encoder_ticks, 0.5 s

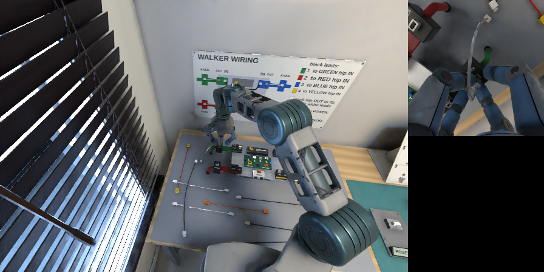R joints 32 -69 53 65 1 62 34, 603 212 114, 1 0 -100, 100 4 1, 2, tips 0 -13 157, 28 0 160, 0 9 157, -29 0 159. Torso joints 577. Base. Camera 16 177 805, 65 13 -75, 19 -98 0
2408,1267,2646,2792,2059,2750,2432,2,0,-13,157,28,0,160,0,9,157,-29,0,159,577,0,0,2048

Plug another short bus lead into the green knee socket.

2406,1269,2655,2792,2058,2743,2432,0,0,8,145,29,0,160,0,-23,133,-29,0,159,576,0,0,2048
